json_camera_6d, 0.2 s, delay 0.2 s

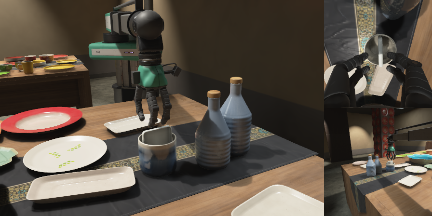R -26 28 792, 3 95 30, 48 25 -84, 42, tips 18 -29 147, 18 29 146, -18 29 146, -18 -29 146. Camera 1173, -3 -95 -30
{"arm": {"position": [-0.026, 0.028, 0.792], "rotation": [0.876, -0.168, 0.452, 0.481, 0.252, -0.839], "gripper": 0.042, "thumb": [0.018, -0.029, 0.147], "index": [0.018, 0.029, 0.146], "middle": [-0.018, 0.029, 0.146], "ring": [-0.018, -0.029, 0.146]}}

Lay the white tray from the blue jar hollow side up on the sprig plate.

{"arm": {"position": [-0.025, 0.069, 0.805], "rotation": [0.876, -0.168, 0.452, 0.481, 0.252, -0.840], "gripper": 0.042, "thumb": [0.018, -0.029, 0.146], "index": [0.018, 0.029, 0.146], "middle": [-0.018, 0.029, 0.146], "ring": [-0.018, -0.029, 0.146]}}
